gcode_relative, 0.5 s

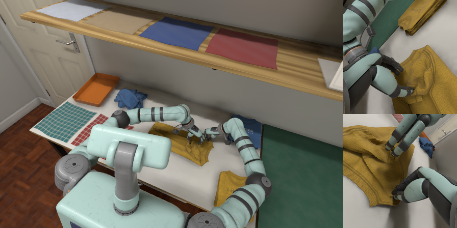R 618 -163 814, 0 1 -100, 9 100 1, 0, tips 9 34 104, 17 36 103, 3 44 104. L 544 -97 860, 0 1 -100, -11 99 1, 41, tips 13 -13 105, 18 -66 105, 3 -66 106. Base. Camera -2 -145 1641, 64 22 -74, 38 -92 5

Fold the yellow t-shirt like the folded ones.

T2 G91 G1 X-35.8 Y-19.3 Z12.6 A-0.2 B0.0 C-1.8 S41.0
